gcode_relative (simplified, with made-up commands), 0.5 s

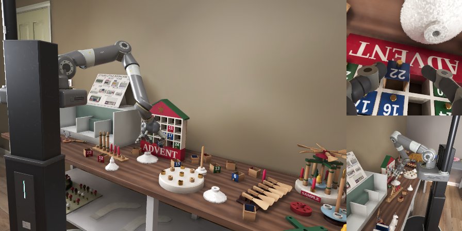R 411 -394 122, 51 -12 -85, 11 99 -7, 53, tips 0 -39 176, 30 124 158, 0 37 178, -30 125 156. Base. Camera -848 -867 517, 95 28 -16, 29 -96 5

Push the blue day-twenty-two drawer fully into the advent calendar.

G91 G1 X18.0 Y17.2 Z-3.6 A-0.3 B-3.2 C3.1 S53.6
M100 (index) 0.0 -1.4 1.0
